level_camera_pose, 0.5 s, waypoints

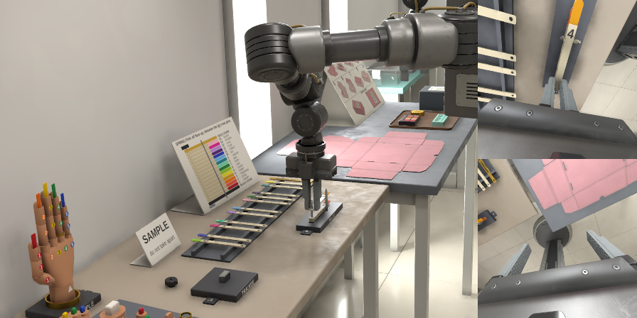R 456 369 2036, 0 100 0, 61 0 79, 110. L 141 608 1693, 0 100 -1, 91 0 -41, 11. Camera 665, -2 28 96, 100 6 0
R614592759500600500561500579110 L535652673500600499591500459011

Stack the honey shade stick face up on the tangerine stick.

L535657673500600500591500459026
